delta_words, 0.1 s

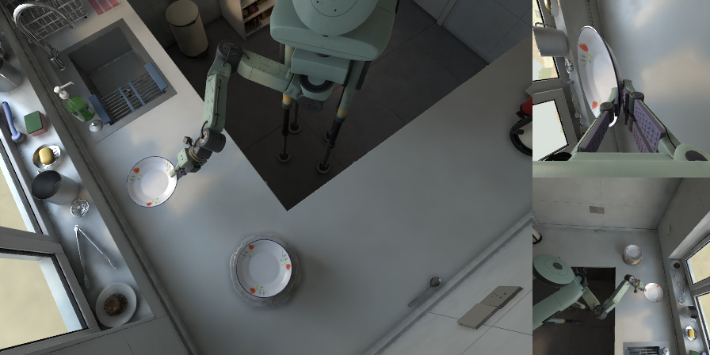R -396 1053 382, -71 66 -22, 62 75 24, 5. Base. Camera 2053, -4 95 32, 100 5 0

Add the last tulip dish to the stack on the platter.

R right 43 up 12 near 28 ccw 9 close 4
